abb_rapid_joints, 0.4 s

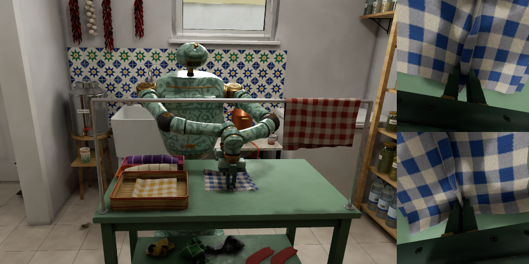R joints 80 -19 -90 62 105 -106 116, 413 167 14, 0 -1 -100, 0 -100 1, 3. L joints 77 32 -79 86 106 -108 -93, 534 171 15, 0 1 -100, -1 100 1, 13. Torso joints 299. Base. Camera 1602 -26 596, -95 5 -30, 4 100 2
T_ROB_R: MoveAbsJ [79.9,-19.1,-90.0,62.2,104.8,-106.2,115.6], vmax, fine, tool0;
T_ROB_R: g_MoveTo 3.5;
T_ROB_L: MoveAbsJ [77.4,31.7,-78.9,85.8,106.2,-107.5,-92.8], vmax, fine, tool0;
T_ROB_L: g_MoveTo 13.4;
Set_torso [299.0];
Set_base [0.0,0.0,0.0];

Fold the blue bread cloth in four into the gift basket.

T_ROB_R: MoveAbsJ [79.9,-18.8,-89.9,62.6,105.0,-106.3,115.6], vmax, fine, tool0;
T_ROB_R: g_MoveTo 0.0;
T_ROB_L: MoveAbsJ [77.6,31.7,-79.0,85.8,106.9,-107.9,-92.6], vmax, fine, tool0;
T_ROB_L: g_MoveTo 6.0;
Set_base [-0.1,-0.1,0.0];
